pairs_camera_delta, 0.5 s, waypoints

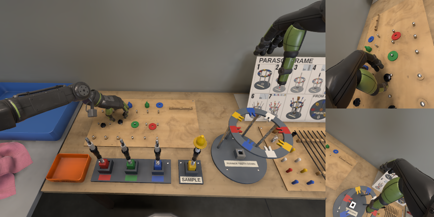R 252 -106 367, 0 66 75, 0 -75 66, 96, tips 15 -12 123, 21 106 124, 4 106 125, -13 107 122, -28 104 102. L -206 41 736, 0 66 75, -87 36 -32, 37, tips 15 -21 125, 24 -73 126, 6 -73 125, -10 -40 66, -21 -39 59. Base. Head 0 49. Camera 619, 0 -66 -75

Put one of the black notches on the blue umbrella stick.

R: position x=+0 y=+0 z=+0 | L: position x=+0 y=+12 z=+14 rotation rx=+0.1 ry=+0.2 rz=+0.3 grip=-11 thumb thumb_x=+0 thumb_y=-8 thumb_z=-1 index index_x=+0 index_y=+5 index_z=-1 middle middle_x=+0 middle_y=+4 middle_z=-1 ring ring_x=+0 ring_y=+0 ring_z=+0 little little_x=+0 little_y=+0 little_z=+0 | base forward=+0 left=+0 turn_left=+0.0
